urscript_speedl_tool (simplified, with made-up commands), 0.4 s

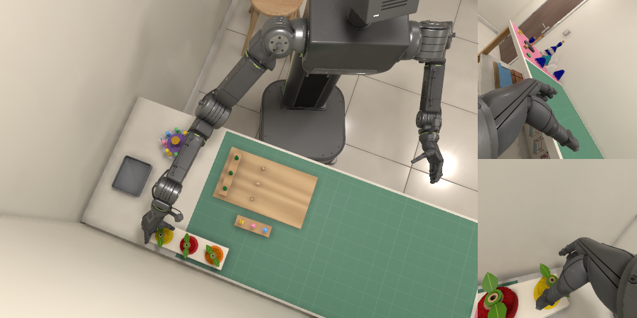R -287 1280 19, 14 89 -44, -88 -8 -46, 59, tips 13 -10 103, 13 87 105, 6 37 62, -8 34 55, -18 33 50. L 628 1307 240, -66 -10 -74, -74 -8 67, 81, tips 13 10 103, 18 -89 104, 3 -89 105, -11 -90 102, -24 -88 86. Base. Camera 1384, -2 98 21, 100 2 0

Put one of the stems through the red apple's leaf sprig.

right: speedl(in_tool([-0.071, -0.159, -0.051, 0.15, 0.20, -0.12]), a=5)
right: rq_move(151)
right: set_thumb([0.000, 0.040, 0.001])
right: set_index([0.000, -0.032, 0.000])
right: set_middle([0.000, 0.000, 0.000])
right: set_ring([0.000, 0.000, 0.000])
right: set_little([0.000, 0.000, 0.000])
left: speedl(in_tool([0.000, 0.001, 0.000, 0.00, 0.00, 0.00]), a=5)
left: rq_move(0)
left: set_thumb([0.000, 0.000, 0.000])
left: set_index([0.000, 0.000, 0.000])
left: set_middle([0.000, 0.000, 0.000])
left: set_ring([0.000, 0.000, 0.000])
left: set_little([0.000, 0.000, 0.000])
set_base([0.000, 0.000, 0.000])
